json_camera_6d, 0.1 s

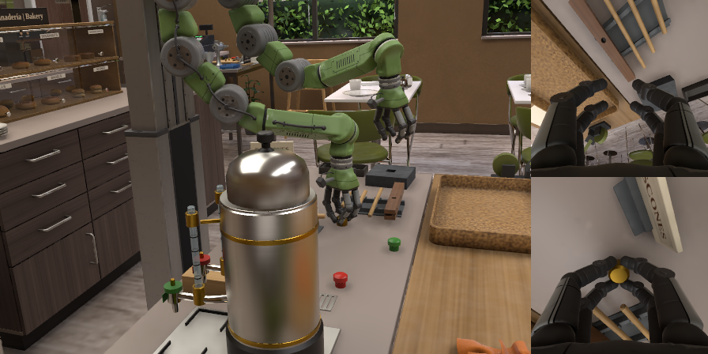R 215 114 1524, 5 95 30, -64 -20 74, 4, tips 19 -11 145, 18 9 146, -18 8 145, -18 -9 146. L 381 -122 1591, 19 90 38, -56 -22 80, 34, tips 19 25 147, 18 -25 146, -18 -25 147, -18 25 147. Base. Camera 1331, -5 -95 -29
{"right": {"position": [0.215, 0.114, 1.524], "rotation": [-0.769, 0.223, -0.599, -0.638, -0.200, 0.744], "gripper": 0.004, "thumb": [0.019, -0.011, 0.145], "index": [0.018, 0.009, 0.146], "middle": [-0.018, 0.008, 0.145], "ring": [-0.018, -0.009, 0.146]}, "left": {"position": [0.381, -0.122, 1.591], "rotation": [-0.803, 0.369, -0.468, -0.564, -0.218, 0.796], "gripper": 0.034, "thumb": [0.019, 0.025, 0.147], "index": [0.018, -0.025, 0.146], "middle": [-0.018, -0.025, 0.147], "ring": [-0.018, 0.025, 0.147]}, "base": [0.000, 0.000, 0.000]}

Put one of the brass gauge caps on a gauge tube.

{"right": {"position": [0.215, 0.105, 1.522], "rotation": [-0.769, 0.223, -0.599, -0.638, -0.200, 0.744], "gripper": 0.000, "thumb": [0.018, -0.005, 0.143], "index": [0.018, 0.000, 0.142], "middle": [-0.018, 0.000, 0.141], "ring": [-0.018, 0.000, 0.141]}, "left": {"position": [0.381, -0.122, 1.591], "rotation": [-0.803, 0.369, -0.468, -0.564, -0.217, 0.797], "gripper": 0.033, "thumb": [0.019, 0.025, 0.147], "index": [0.018, -0.025, 0.146], "middle": [-0.018, -0.025, 0.147], "ring": [-0.018, 0.025, 0.147]}, "base": [0.000, 0.000, 0.000]}
